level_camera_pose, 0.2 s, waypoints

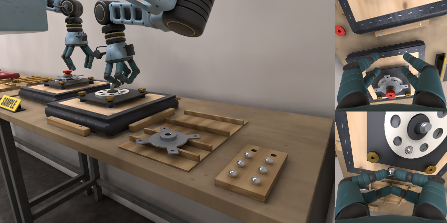R -136 147 742, 14 99 -6, 39 0 92, 9, tips 19 -13 108, 19 13 108, -19 6 107, -19 -6 107. L -365 104 1004, 0 100 0, -75 0 -66, 49, tips 18 33 131, 19 -33 131, -19 -33 131, -19 33 131. Base. Camera 255, -1 30 95, 100 3 0
R466537436514599494539500592009t500500500i500500500m500500500r500500500 L409526501500600500425500434049t500500500i500500500m500500500r500500500 B500500500

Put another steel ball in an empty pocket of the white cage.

R457542442513599494544499590000t500504498i500493496m500496497r500504497 Lm500500501
